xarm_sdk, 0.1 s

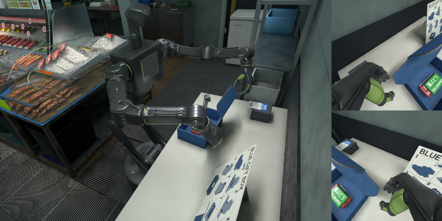R 572 -214 205, -42 36 -83, 90 25 -35, 30, tips 15 24 124, 21 69 126, 4 70 125, -12 70 122, -28 72 110. L 570 228 203, -43 -35 -83, -89 27 35, 35, tips 15 -21 125, 21 -72 125, 5 -71 125, -13 -73 122, -27 -75 109. Base. Camera 813 -859 870, -47 65 -60, 84 54 -7
right.set_servo_cartesian([572.0, -214.4, 205.0, -157.5, -25.5, 95.3])
right.set_gripper_position(270)
right.move_thumb(14.8, 24.0, 124.3)
right.move_index(21.0, 69.5, 125.6)
right.move_middle(3.8, 69.5, 124.8)
right.move_ring(-12.4, 69.7, 121.6)
right.move_little(-27.7, 72.0, 109.5)
left.set_servo_cartesian([570.1, 228.4, 202.7, 156.9, -25.8, -96.4])
left.set_gripper_position(311)
left.move_thumb(15.2, -21.5, 124.5)
left.move_index(21.1, -71.9, 125.2)
left.move_middle(4.5, -71.4, 125.4)
left.move_ring(-12.5, -72.7, 121.9)
left.move_little(-27.1, -74.7, 109.4)
base.move(0.0, 0.0, 0.0)

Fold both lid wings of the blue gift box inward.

right.set_servo_cartesian([573.8, -214.6, 202.5, -156.3, -26.2, 94.8])
right.set_gripper_position(268)
right.move_thumb(14.6, 24.0, 124.1)
right.move_index(21.0, 69.6, 125.6)
right.move_middle(3.8, 69.7, 124.9)
right.move_little(-27.8, 72.1, 109.5)
left.set_servo_cartesian([575.6, 228.0, 203.3, 156.0, -26.0, -96.0])
left.set_gripper_position(309)
left.move_thumb(15.2, -21.2, 124.4)
left.move_index(21.1, -72.2, 125.1)
left.move_middle(4.6, -71.6, 125.4)
left.move_ring(-12.5, -72.8, 121.9)
left.move_little(-27.3, -75.0, 108.7)
